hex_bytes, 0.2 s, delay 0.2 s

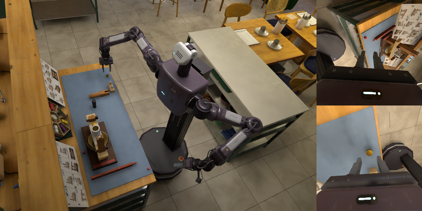R -265 1406 1420, 5 98 -19, 97 0 24, 45. L 287 1280 530, -69 69 19, -72 -68 -13, 23. Base. Camera 1490, 11 79 61, 99 -13 0

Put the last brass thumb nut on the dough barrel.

8187FF8D1800800800962801803804800800800C95800800800
